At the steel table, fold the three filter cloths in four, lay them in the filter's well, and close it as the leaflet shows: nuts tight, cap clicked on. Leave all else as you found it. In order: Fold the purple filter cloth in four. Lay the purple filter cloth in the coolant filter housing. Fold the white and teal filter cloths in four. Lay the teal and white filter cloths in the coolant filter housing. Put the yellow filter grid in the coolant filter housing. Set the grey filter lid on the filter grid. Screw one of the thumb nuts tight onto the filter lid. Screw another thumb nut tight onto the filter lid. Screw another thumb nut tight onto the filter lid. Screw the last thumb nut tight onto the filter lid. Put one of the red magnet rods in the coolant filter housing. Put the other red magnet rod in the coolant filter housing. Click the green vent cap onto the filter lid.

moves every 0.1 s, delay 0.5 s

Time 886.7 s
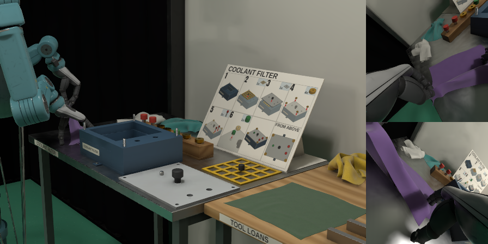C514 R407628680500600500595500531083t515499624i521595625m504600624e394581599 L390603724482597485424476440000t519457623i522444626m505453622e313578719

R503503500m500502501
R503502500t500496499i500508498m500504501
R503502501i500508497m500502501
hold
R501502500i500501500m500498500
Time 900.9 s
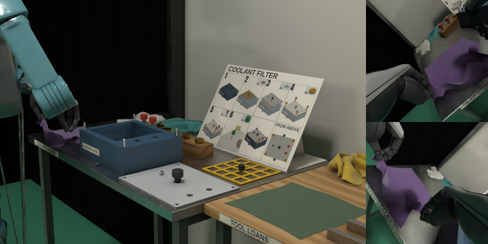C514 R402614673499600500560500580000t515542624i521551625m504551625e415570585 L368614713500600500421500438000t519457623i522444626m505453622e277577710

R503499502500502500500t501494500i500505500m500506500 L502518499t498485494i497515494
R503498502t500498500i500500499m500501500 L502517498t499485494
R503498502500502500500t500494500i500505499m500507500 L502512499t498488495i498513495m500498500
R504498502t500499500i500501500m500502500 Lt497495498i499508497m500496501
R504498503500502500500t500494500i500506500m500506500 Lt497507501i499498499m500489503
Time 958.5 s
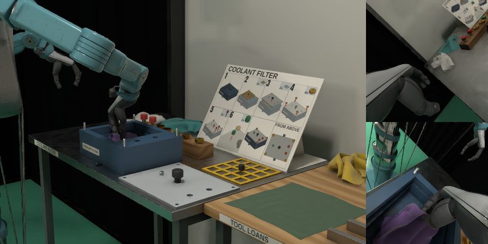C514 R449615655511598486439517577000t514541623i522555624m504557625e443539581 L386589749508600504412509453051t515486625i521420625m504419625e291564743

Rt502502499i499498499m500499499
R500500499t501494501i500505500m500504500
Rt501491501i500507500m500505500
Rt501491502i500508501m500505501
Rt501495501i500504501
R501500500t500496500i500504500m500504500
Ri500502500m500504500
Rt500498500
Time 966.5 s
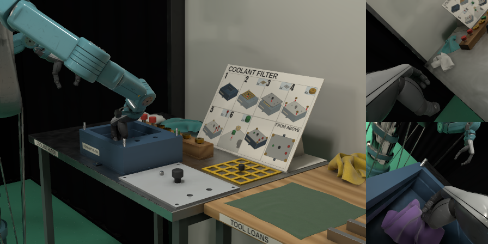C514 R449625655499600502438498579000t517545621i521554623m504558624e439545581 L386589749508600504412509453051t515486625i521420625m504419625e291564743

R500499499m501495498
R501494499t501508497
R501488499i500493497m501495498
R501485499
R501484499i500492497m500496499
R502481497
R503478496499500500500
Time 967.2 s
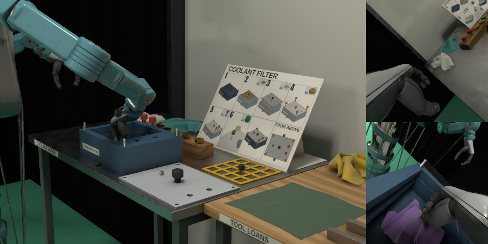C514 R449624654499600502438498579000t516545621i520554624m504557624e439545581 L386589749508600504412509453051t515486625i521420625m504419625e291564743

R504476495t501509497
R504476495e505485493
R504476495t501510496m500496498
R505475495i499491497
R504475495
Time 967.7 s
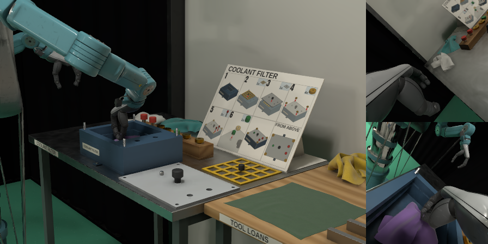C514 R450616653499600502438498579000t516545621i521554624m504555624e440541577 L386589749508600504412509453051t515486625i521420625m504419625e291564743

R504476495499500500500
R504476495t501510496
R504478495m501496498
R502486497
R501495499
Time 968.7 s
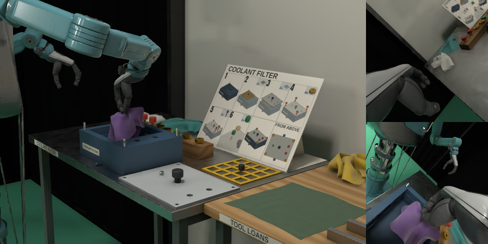C514 R454592648500600500438500579000t516545622i521554625m505555624e442528569 L386589749508600504412509453051t515486625i521420625m504419625e291564743

hold
hold
hold
hold
hold
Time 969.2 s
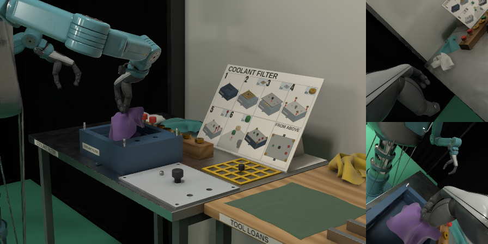C514 R454592648500600500438500579000t516545622i521554625m505555624e442528569 L386589749508600504412509453051t515486625i521420625m504419625e291564743

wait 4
R500488500
R499477501
R499472501
R500472501
R500472501
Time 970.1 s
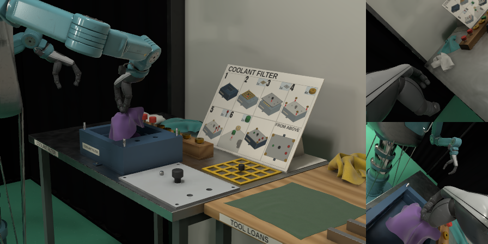C514 R454592648500600500438500579000t516545622i521554625m505555624e442528569 L386589749508600504412509453051t515486625i521420625m504419625e291564743

R499472501
R499472500
R498474502
R491483513e505495508
R483493523
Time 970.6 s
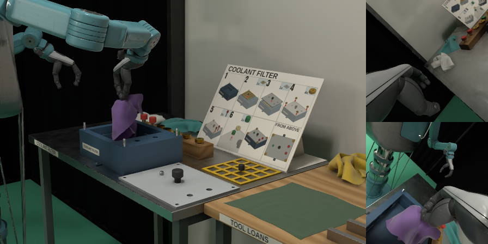C514 R454580649500600500438500579000t516545622i521554625m505555624e443525568 L386589749508600504412509453051t515486625i521420625m504419625e291564743

R479498528
R478499529
R478499529
R479499528
R479498528
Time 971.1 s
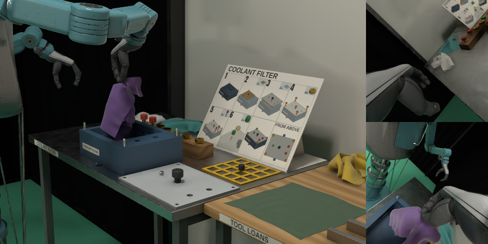C514 R451568652500600500438500579000t516545622i521554625m505555624e444521568 L386589749508600504412509453051t515486625i521420625m504419625e291564743

R478499528
R478503528e505504525
R479508528
R479510528
R478511527
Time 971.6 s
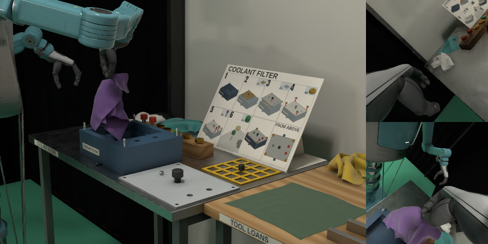C514 R440568666500600500438500579000t516545622i521554625m505555624e447524579 L386589749508600504412509453051t515486625i521420625m504419625e291564743

R478510527
R479510528
R479510528
R480509526
R487506516
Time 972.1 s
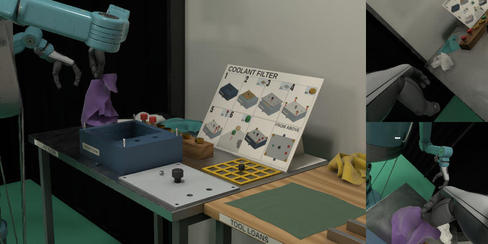C514 R427571682500600500438500579000t516545622i521554625m505555624e449528593 L386589749508600504412509453051t515486625i521420625m504419625e291564743

hold
hold
hold
hold
hold
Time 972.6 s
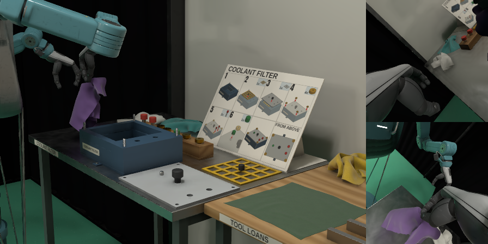C514 R416576696500600500438500579000t516545622i521554625m505555624e448533609 L386589749508600504412509453051t515486625i521420625m504419625e291564743

hold
hold
hold
hold
hold
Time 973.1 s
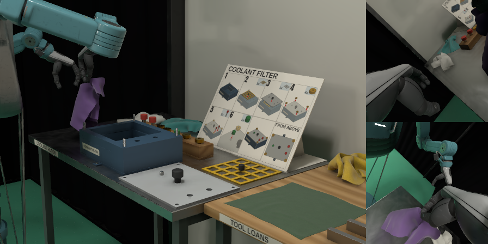C514 R416576697500600500438500579000t516545622i521554625m505555624e447533610 L386589749508600504412509453051t515486625i521420625m504419625e291564743

hold
hold
hold
hold
hold
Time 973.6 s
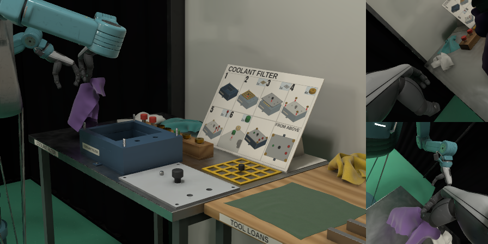C514 R416576697500600500438500579000t516545622i521554625m505555624e447533610 L386589749508600504412509453051t515486625i521420625m504419625e291564743

hold
hold
hold
hold
hold
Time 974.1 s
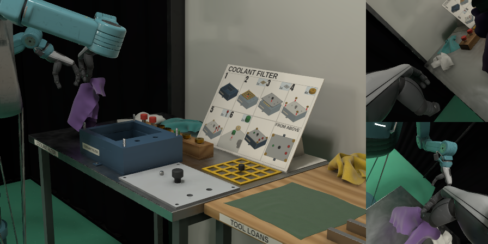C514 R416576697500600500438500579000t516545622i521554625m505555624e447533610 L386589749508600504412509453051t515486625i521420625m504419625e291564743

hold
hold
hold
hold
hold
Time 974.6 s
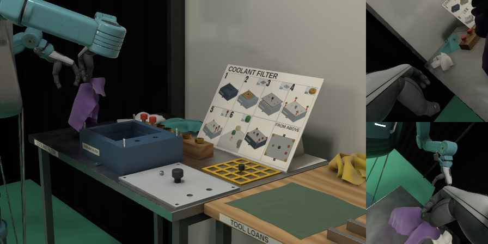C514 R416576697500600500438500579000t516545622i521554625m505555624e447533610 L386589749508600504412509453051t515486625i521420625m504419625e291564743

hold
hold
hold
hold
hold
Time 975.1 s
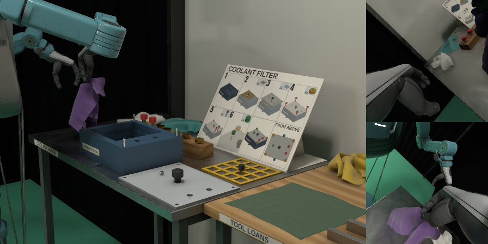C514 R416576697500600500438500579000t516545622i521554625m505555624e447533610 L386589749508600504412509453051t515486625i521420625m504419625e291564743

hold
hold
hold
hold
hold
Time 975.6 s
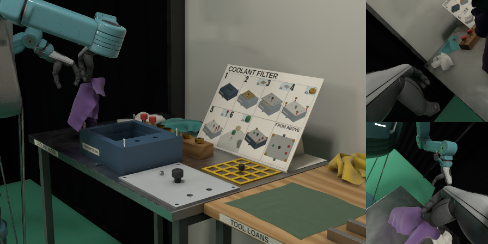C514 R416576697500600500438500579000t516545622i521554625m505555624e447533610 L386589749508600504412509453051t515486625i521420625m504419625e291564743

R492499513 L491497508
R484499526 L482494516
R479498532e494498534 L477493521
R479498531 L477493520
R480498530 L477493519
R480499530 L478493519
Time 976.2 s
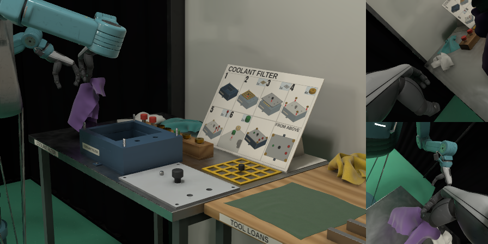C514 R416576697500600500439500579000t516545622i521554625m505555624e447533610 L385589749508600504412509453051t515486625i521420625m504419625e291564743

R480499530 L478493520
R481500529 L479493519
R488504519 L487495511
R495510508
R499513502 L500500500
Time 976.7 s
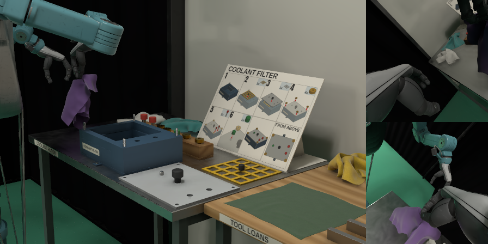C514 R405575713500600500438500579000t516545622i521554625m505555624e443533626 L373585760508600504412509453051t515486625i521420625m504419625e278556747

R500514500
R504515493
R510515485
R513515481
R514516480
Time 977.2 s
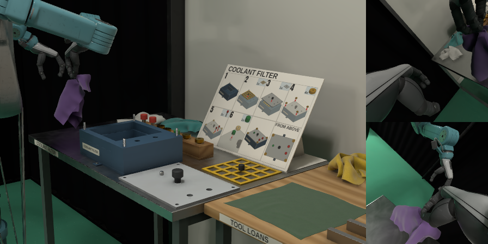C514 R398578723500600500438500579000t516545622i521554625m505555624e437534638 L366583766508600504412509453051t515486625i521420625m504419625e269548750

R514519480e506505479
R514522480
R514523480
R514524479 L501500498
R514523479 L505501493
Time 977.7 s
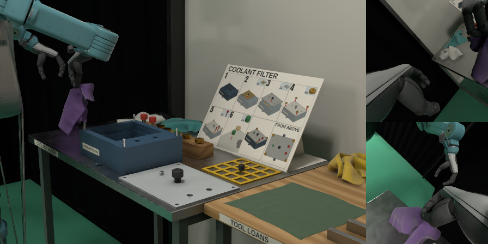C514 R403586717500600500438500579000t516545622i521554625m505555624e438538633 L366583766508600504412509453051t515486625i521420625m504419625e269548750

R514523480 L510502487
R514524480 L513502484
R514523480 L513502483
R513522481 L513503483
R512520482 L513503483
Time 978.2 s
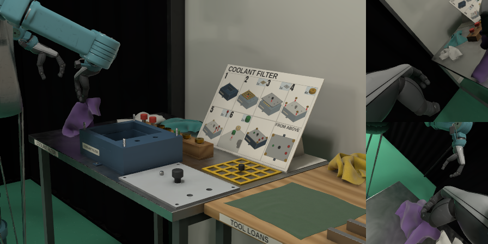C514 R410598707500600500438500579000t516545622i521554625m505555624e441542621 L367583765508600504412509453051t515486625i521420625m504419625e269548749

R512519482 L513502484
R513520482 L512502484
R512520483 L513502484
R511518484 L512502484
R507511489 L507501490
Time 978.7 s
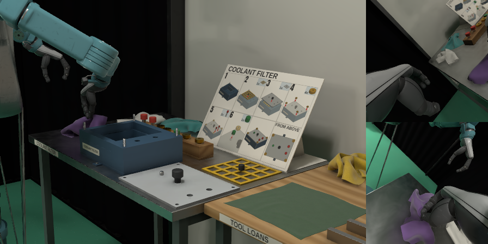C514 R417610696500600500438500579000t516545622i521553625m505555624e441546610 L373585757508600504412509453051t515486625i521420625m504419625e276555747

L502501496
hold
hold
hold
R499506501
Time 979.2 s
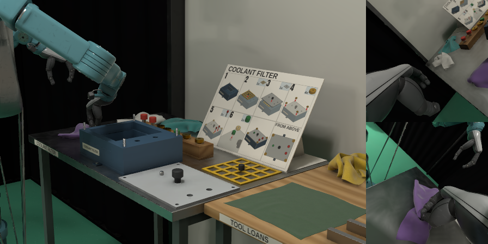C514 R424620687499600500438500579000t516545622i521553625m505555624e440549603 L380585748508600504412509453051t515486625i521420625m504419625e285561745

R499512502
R499509501t501506498i500494497m500497499
R499503501t500496501i500501500m499502501
Rt499490502i500505500m499505501
Rt499489503i500505501
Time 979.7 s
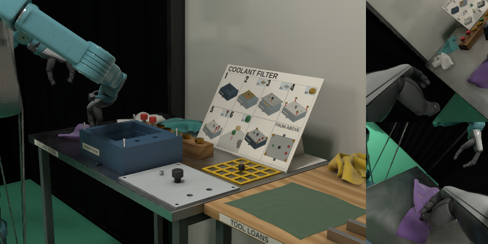C514 R424620687500600500438500579000t516545622i521553625m505555624e439549602 L380586748508600504412509453051t515486625i521420625m504419625e286562744

hold
Rt500495501i500504501m500503501
Rt500496500i500503500m500503500
Ri500503500
hold
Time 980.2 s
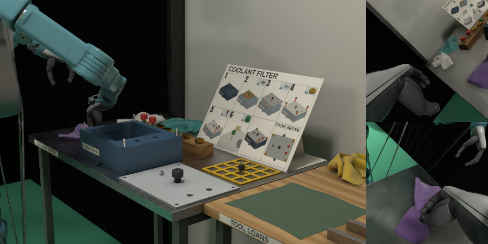C514 R423623688500600500438500579002t515540623i521556625m504557625e438551604 L380586748508600504412509453051t515486625i521420625m504419625e286562744

Rt500498500i500502500m500502500
Rt500497500i500503500m500503500
Rt500498500
hold
Rt500498500i500502500m500502500
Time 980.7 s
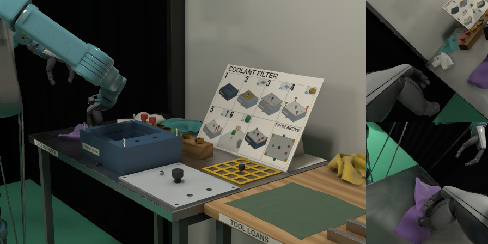C514 R423623688500600500438500579015t515532624i521562625m504562625e438551604 L380586748508600504412509453051t515486625i521420625m504419625e286562744

Rt500497500i500503500m500503500
R500500501
hold
Rt500498500i500502500m500502500
Rt500497500i500503500m500502500
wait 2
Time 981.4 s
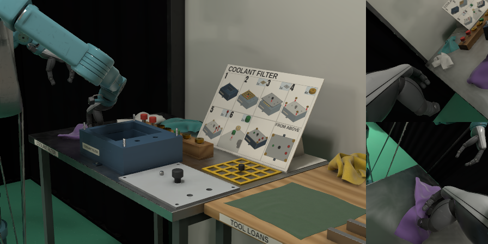C514 R423623688500600500438500579023t515528624i521566625m504566625e438551604 L380586748508600504412509453051t515486625i521420625m504419625e286562744

Rt501498500i500502500m500502500
Rt501497500i500503500m500503500
R499500500
Rt500498500
R500498500t500497500i500502500m500502500
R500486500500502500500t500497500i500502500m500503500e507491497
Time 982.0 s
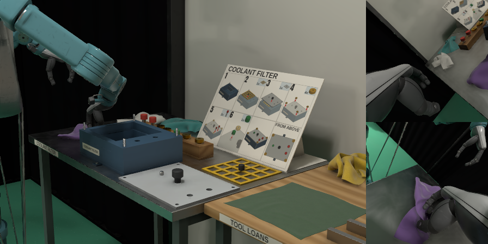C514 R423623688500600500438500579030t515525624i521569625m504569625e438551604 L380586748508600504412509453051t515486625i521420625m504419625e286562744

R500473500500504500500 L501500500
R500467500500506500500t500496500i500503500m501504500 L503501497
R500468501500507500500t500498500m501502500 L506502492
R500476500500510500500t500497500i500503500m500502500 L507502490500500501500
R499485499500513500500t500498500m500502500 L508503491
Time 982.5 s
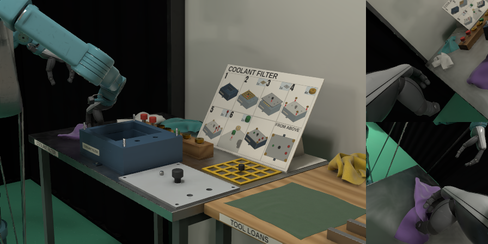C514 R423623688500600500438500579036t515522624i521573625m504572625e438551604 L380586748508600504412509453051t515486625i521420625m504419625e286562744

R500488499500515500500 L507503491
R500489499500516501500t500498500i500501500 L507503491499500501500
R500489498500516501500i500501500 L507503491
R500490498500516500500i500502500m500501500 L508503491
R500490499500515500500t500499500 L507503490
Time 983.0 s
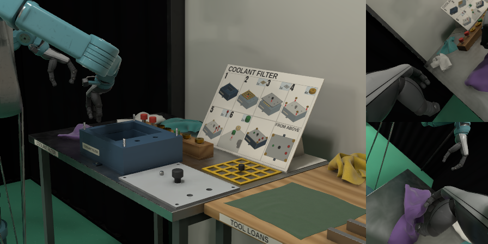C514 R423607688500600500451500587045t515517624i521577625m504577625e443544599 L383586745507600504412508453051t515486625i521420625m504419625e289564743

R499489499500515500500t500499500m500501500 L507503491500500501500
R499490498500516500500m500501500 L507503491
R500490499500516500500t500498500i500501500m500501500 L507502492
R500490499500516500500t500499500m500501500 L504501494
R500490499500514500500
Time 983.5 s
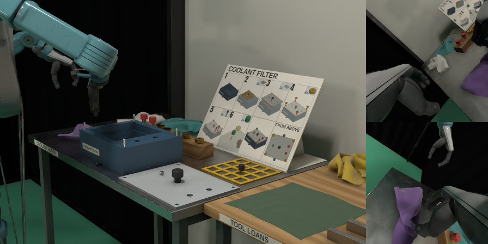C514 R423602687500600500478500598049t515515624i521579625m504579625e443544594 L387588740506600503412507453051t515486625i521420625m504419625e294567741

R500493499500509500500
hold
hold
hold
R502509498500507500500
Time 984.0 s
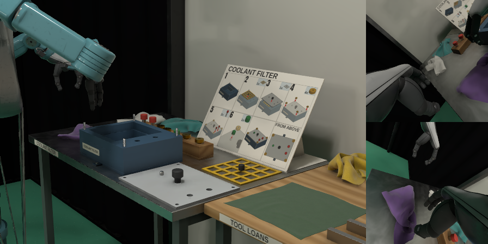C514 R423596686500600500507500600051t515514624i521580625m504580625e441546592 L390589736505600503412506453051t515486625i521420625m504419625e299569738

R504517496500514500500t500501500i500499500
R505520496500517500500m500499500e491513497
R506520496501517499500m500499500
R506520496501517499500t500505500i500497500m500498500
R505520495501517499500t500502500i500498500m500498500
R506519496501518499500t500504500i500497500
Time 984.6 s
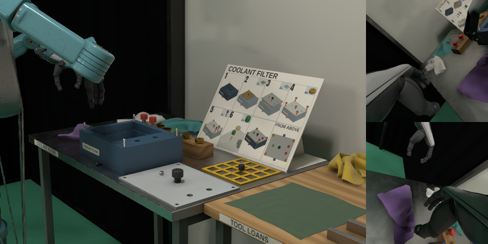C514 R424596686500600500516500599051t515514624i521580625m504580625e440548592 L389589736505600503412506453051t515486625i521420625m504419625e299569738

R506520496500518499500t501500500i500499500m500498500
R506520496500517500500t500499500m500499500
R505520496501516500500t500499500
R504518497501512499500
R502517498500507499500
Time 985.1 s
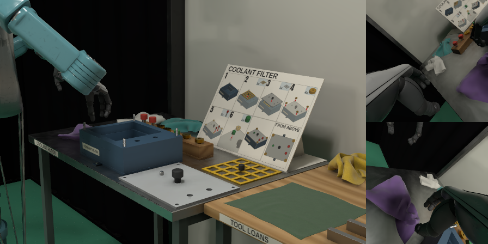C514 R426607684501600501546498589046t515517624i521578625m504578625e434556590 L389589736505600503412506453051t515486625i521420625m504419625e299569738

R501516498500505500500e495505503
R500515499500504500500e496504503
R500509499
R500504499500501500500
hold
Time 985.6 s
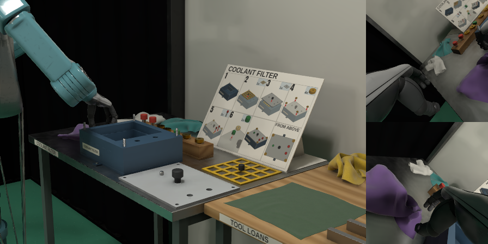C514 R429616682501600502569498573045t515517624i521577625m504577625e426563591 L389589736505600503412506453051t515486625i521420625m504419625e299569738

hold
R500506501
R500511501
R500511500
R500508500
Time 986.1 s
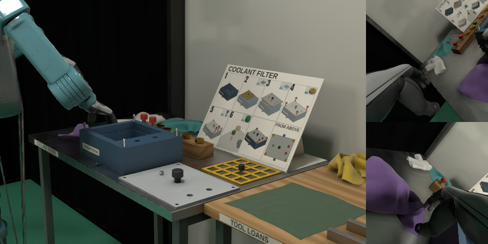C514 R430623681502600502574497567045t515517624i521577625m504577625e424565592 L389589736505600503412506453051t515486625i521420625m504419625e299569738

R500507500
R500507499
hold
Rt501503500i500498500m500497500
Rt501504500i500497500m500499500
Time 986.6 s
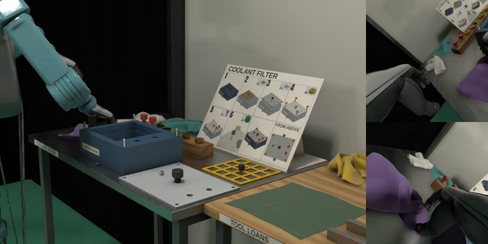C514 R430627681502600502574497567045t515517624i521577625m504577625e423566592 L389589736505600503412506453051t515486625i521420625m504419625e299569738

Rt501510499i500493499m500497499
Rt502517498i500490498m500496499
Rt502517497i500491498m500495499
Rt502513498i500493499m500495500
Rt501507499i500494500m500495500
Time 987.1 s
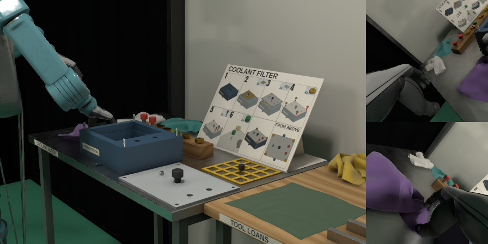C514 R430627682501600502574498567045t514516624i521576625m504576625e423566593 L389589736505600503412506453051t515486625i521420625m504419625e299569738

Rt500505500i500495500m500495500
Rt500504499i500495499m500495499
Rt500505499i500495499m500495499
Rt500502500i500497500
Rt500498501i500500501m500499500
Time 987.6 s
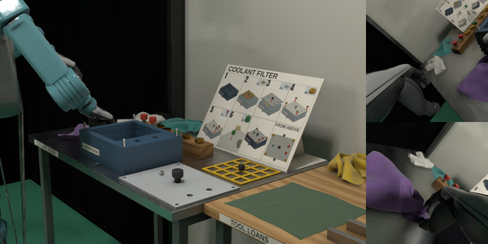C514 R430628682502600502574497567020t516533621i521565623m504571624e423566592 L389589736505600503412506453051t515486625i521420625m504419625e299569738

Rt500503500i500497500m500498500
Rt500503500
Rt500505499i500496499m500497500
Rt500505499i500496500m500497500
Rt500505499m500497500
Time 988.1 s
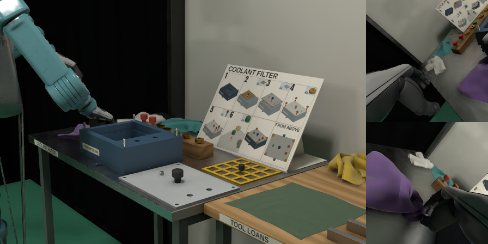C514 R430628682502600503574497567007t516539621i521559623m504563623e423566592 L389589736505600503412506453051t515486625i521420625m504419625e299569738

Ri499495500m500497500
R499505498t501506498i499495498m500497499
Rt501507498i499494498m500497499
Ri500494498m500497499
hold
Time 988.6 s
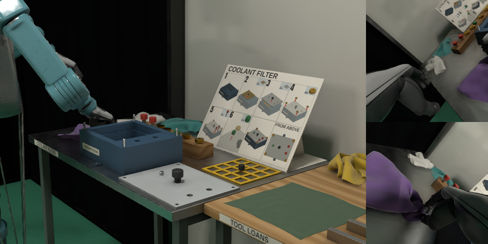C514 R430628682502600503574497567002t516541621i521557623m504560624e423566592 L389589736505600503412506453051t515486625i521420625m504419625e299569738

hold
hold
hold
hold
Rt501508497
hold
hold
hold
R499504498
Rm500497499
R500503498
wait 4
R499501499i499493498
R499498499
R500494499
R501490499
R501488500m500498500
R500487501
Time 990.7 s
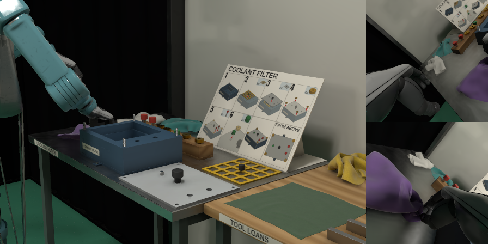C514 R430628682502600503574497567000t516541622i521556624m504557624e423566592 L389589736505600503412506453051t515486625i521420625m504419625e299569738

R500488500
R500489500t501509497i500493497m500498499
R500494500
hold
R500500500m500498499
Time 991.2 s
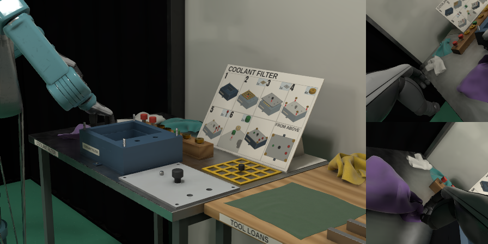C514 R430623681502600502574497567000t516541622i520556624m504556624e424566592 L389589736505600503412506453051t515486625i521420625m504419625e299569738

hold
R499498501 L500500501499500500500
R498486504501499499500e505496503 L499501503495501498500
R497473507502498498500e508494504 L497502504491501496500
R497467509502498497500e508494506 L496502505489501494500e481494506
R496466509502498497500 L496501505488502494500e480493506
R496465509502498497500 L497501506488502494500
